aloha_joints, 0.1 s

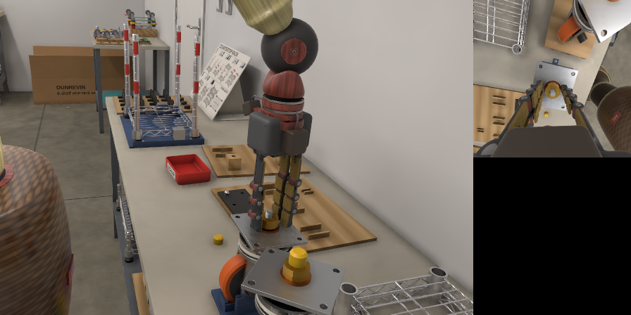R joints 8 12 32 100 0 37 58, 540 -75 184, 0 0 -100, -91 -40 0, 42. Torso joints 247. Base. Camera 337 -684 542, 20 90 -38, 98 -19 7
[0.148, 0.210, 0.552, 1.739, 0.002, 0.640, 1.006, 0.32, 0.247, 0.000, 0.000, 0.000]

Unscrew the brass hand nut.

[0.148, 0.210, 0.553, 1.737, 0.003, 0.640, 1.518, 0.32, 0.247, 0.000, 0.000, 0.000]
